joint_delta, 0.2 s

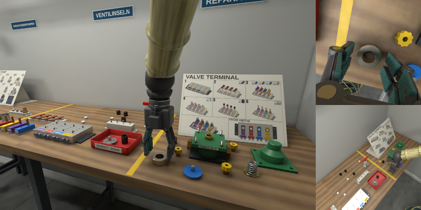R joints 148 4 28 102 -21 -53 26, 704 -9 45, -1 0 -100, 17 -99 -1, 63. Torso joints 418. Base. Camera 308 -229 321, 84 48 -26, 49 -87 -1

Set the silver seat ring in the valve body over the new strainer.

R490501500507489515503500 B500500500
